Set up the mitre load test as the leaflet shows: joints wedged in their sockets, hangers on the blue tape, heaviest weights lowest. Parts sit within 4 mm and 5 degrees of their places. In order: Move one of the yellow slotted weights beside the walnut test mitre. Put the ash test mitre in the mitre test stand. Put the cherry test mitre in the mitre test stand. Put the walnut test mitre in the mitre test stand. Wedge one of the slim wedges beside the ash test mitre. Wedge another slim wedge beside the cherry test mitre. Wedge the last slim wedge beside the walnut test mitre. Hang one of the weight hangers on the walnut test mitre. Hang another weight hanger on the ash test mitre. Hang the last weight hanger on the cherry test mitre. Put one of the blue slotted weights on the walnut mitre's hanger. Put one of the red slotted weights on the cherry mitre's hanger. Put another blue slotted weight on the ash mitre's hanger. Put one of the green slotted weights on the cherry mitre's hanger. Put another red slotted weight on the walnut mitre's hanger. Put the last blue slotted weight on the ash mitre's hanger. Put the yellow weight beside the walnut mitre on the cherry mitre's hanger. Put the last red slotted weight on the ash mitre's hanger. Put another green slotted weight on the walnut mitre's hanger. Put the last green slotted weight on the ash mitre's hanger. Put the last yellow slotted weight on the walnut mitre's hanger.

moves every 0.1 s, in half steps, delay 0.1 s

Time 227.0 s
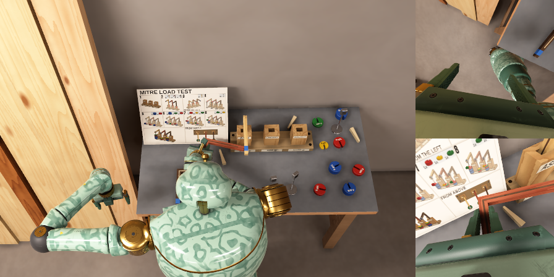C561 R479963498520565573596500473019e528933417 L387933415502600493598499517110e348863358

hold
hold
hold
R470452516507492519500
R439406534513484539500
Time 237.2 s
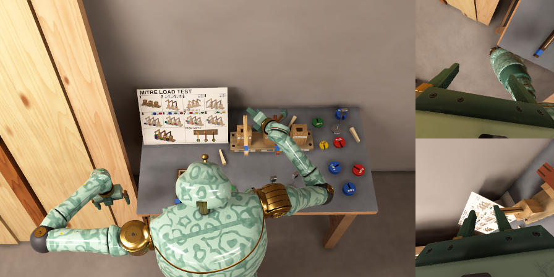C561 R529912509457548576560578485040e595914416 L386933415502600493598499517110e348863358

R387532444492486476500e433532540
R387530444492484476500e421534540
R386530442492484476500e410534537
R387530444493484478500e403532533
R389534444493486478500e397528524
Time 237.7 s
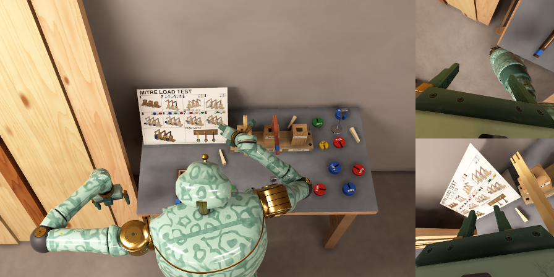C561 R499921494459562567578562490040e576923425 L386933415502600493598499517110e348863358

R392540445492486476500e393524518
R400546450494488475500e398520507
R406556452496490474500
R415568454496492472500
R424580458498494471500
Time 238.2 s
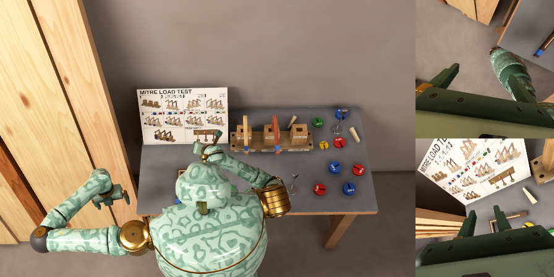C561 R471932480467573560590543497040e549929429 L386933415502600493598499517110e348863358

R431592461500498469500
R440600465502500470500
R447604467504500469500
R450606470504500469500
R458592474503500475500
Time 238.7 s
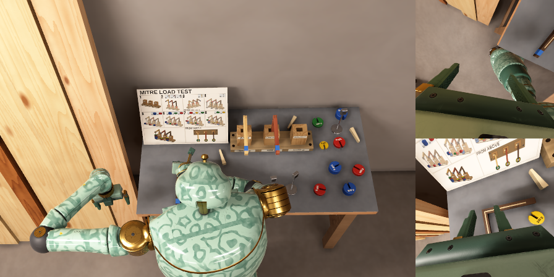C561 R454957470488579560599515499040e530930425 L386933415502600493598499517110e348863358

R469566481501500483500
R484538489501500490500
hold
hold
hold
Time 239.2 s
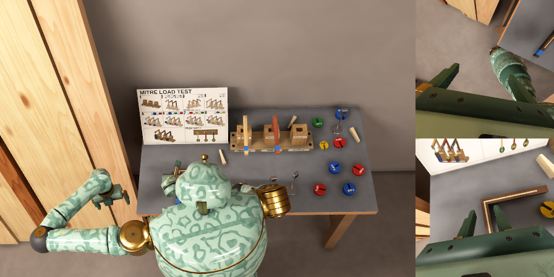C561 R447972466501578562600500499040e518928422 L386933415502600493598499517110e348863358

hold
R499518503
R496538505498502501500
R497544507
R497542507
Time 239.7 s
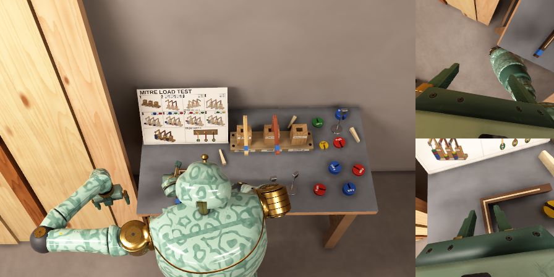C561 R446976466501579562600500499040e518928422 L386933415502600493598499517110e348863358

R498538508
R500532507
R501522506
R500512504
R500506500
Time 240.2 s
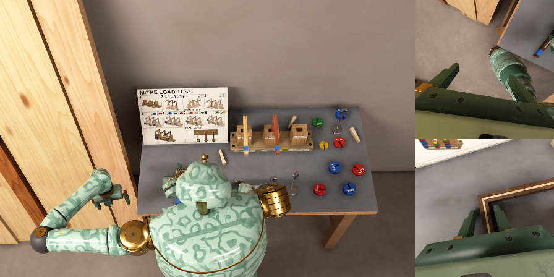C561 R446985468501579561600500498040e516927423 L386933415502600493598499517110e348863358

hold
hold
R502502499499500498460
hold
hold
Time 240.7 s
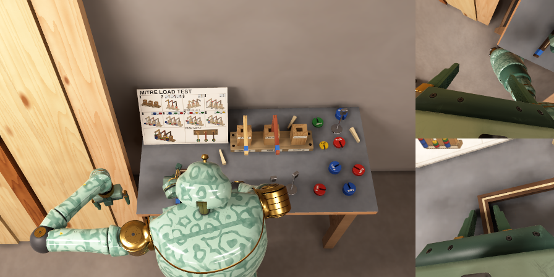C561 R446985468501579561600500498023e516926423 L386933415502600493598499517110e348863358

hold
hold
hold
R503480501498500501500
R499454503498500504500
R490424514491498513500
